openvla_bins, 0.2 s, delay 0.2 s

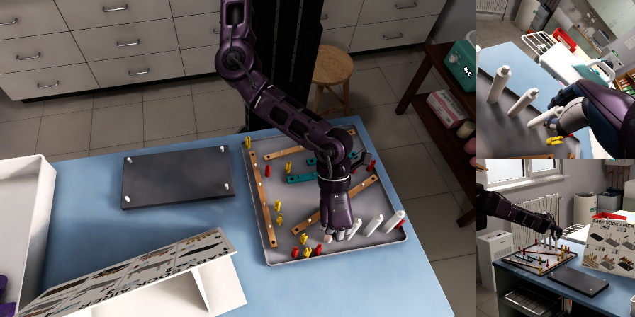R 217 153 742, 3 56 83, 12 82 -56, 11, tips 13 26 104, 20 50 105, 5 50 105, -8 33 53, -18 33 48. Base. Camera 809, -3 -53 -84

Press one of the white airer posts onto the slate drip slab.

112 114 112 128 128 128 0 128 128 128 128 128 128 128 128 128 128 128 128 128 128 127 128 128 128
